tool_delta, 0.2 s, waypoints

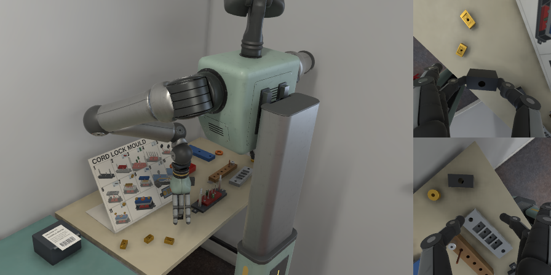R 320 935 1703, 20 98 2, 36 -6 -93, 66, tips 0 -43 145, 23 102 130, 0 41 147, -23 102 129. L -36 907 1234, 0 100 -1, -20 1 98, 50, tips 0 34 144, 23 -78 145, 0 -33 146, -23 -86 142. Base. Camera 1018, 3 44 90, 100 -8 0

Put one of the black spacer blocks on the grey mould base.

R548474518501503507501t500500500i500501499m500500500r500500501 L467539484501500475485t500481495i500500500m500530491r500497498 B500500500
